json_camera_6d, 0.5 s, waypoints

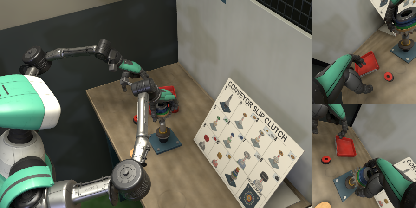R 19 32 1469, 7 77 64, 58 -55 60, 70, tips 15 6 125, 21 91 125, 4 91 125, -12 84 122, -28 86 109. L -89 -72 1622, 6 78 63, -97 20 -16, 67, tips 15 -5 125, 24 -88 125, 6 -88 125, -10 -40 66, -21 -39 60. Base. Camera 1117, -6 -77 -63
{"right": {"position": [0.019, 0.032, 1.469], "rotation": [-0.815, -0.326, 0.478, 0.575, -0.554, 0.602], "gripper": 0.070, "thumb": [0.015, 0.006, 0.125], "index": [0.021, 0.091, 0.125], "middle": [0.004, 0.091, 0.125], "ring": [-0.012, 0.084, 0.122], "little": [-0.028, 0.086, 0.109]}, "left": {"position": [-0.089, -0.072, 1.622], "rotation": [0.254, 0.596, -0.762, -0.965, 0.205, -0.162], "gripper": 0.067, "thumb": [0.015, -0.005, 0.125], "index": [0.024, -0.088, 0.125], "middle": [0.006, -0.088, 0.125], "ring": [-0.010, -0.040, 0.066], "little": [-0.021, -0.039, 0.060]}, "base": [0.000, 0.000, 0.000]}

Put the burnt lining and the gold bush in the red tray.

{"right": {"position": [0.029, 0.059, 1.428], "rotation": [-0.781, -0.356, 0.513, 0.621, -0.534, 0.574], "gripper": 0.055, "thumb": [0.016, 0.042, 0.119], "index": [0.020, 0.068, 0.124], "middle": [0.005, 0.077, 0.124], "ring": [-0.012, 0.084, 0.122], "little": [-0.028, 0.086, 0.109]}, "left": {"position": [-0.075, -0.061, 1.600], "rotation": [0.254, 0.596, -0.762, -0.965, 0.205, -0.162], "gripper": 0.068, "thumb": [0.015, -0.006, 0.125], "index": [0.024, -0.089, 0.125], "middle": [0.006, -0.088, 0.125], "ring": [-0.010, -0.040, 0.065], "little": [-0.021, -0.039, 0.060]}, "base": [0.000, 0.000, 0.000]}
